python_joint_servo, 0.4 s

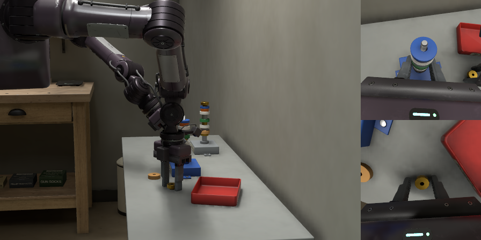R joints 89 28 -125 93 -55 -3 -44, 454 -142 13, -1 0 -100, 33 -95 0, 44. L joints 82 33 -113 103 -21 -34 -73, 552 3 108, 59 -38 -71, -54 -84 0, 34. Torso joints 800. Base. Camera -101 -1484 467, 39 90 -18, 92 -40 0
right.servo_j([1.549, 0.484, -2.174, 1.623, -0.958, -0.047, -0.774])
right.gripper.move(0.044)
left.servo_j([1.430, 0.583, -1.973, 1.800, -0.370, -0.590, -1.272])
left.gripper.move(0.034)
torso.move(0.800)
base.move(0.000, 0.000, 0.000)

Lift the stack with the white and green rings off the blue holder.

right.servo_j([1.549, 0.486, -2.174, 1.626, -0.957, -0.049, -0.773])
left.servo_j([1.505, 0.621, -1.892, 1.886, -0.527, -0.580, -1.179])
left.gripper.move(0.000)
